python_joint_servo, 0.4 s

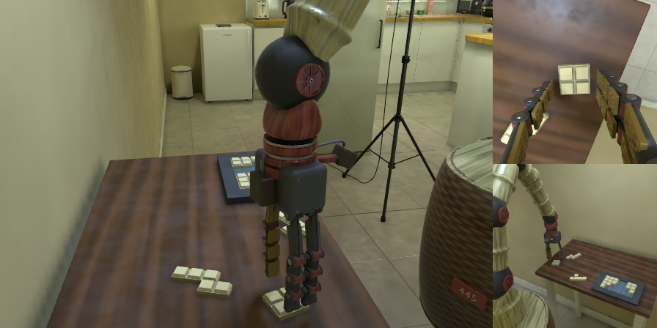R joints 9 19 23 106 0 32 -4, 535 -77 47, 0 0 -100, 9 100 0, 60. Torso joints 223. Camera 825 298 414, -48 -79 -39, -85 52 -1
arm.servo_j([0.154, 0.326, 0.397, 1.859, 0.002, 0.555, -0.063])
arm.gripper.move(0.060)
torso.move(0.223)

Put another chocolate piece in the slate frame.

arm.servo_j([0.158, 0.328, 0.398, 1.859, 0.003, 0.552, -0.067])
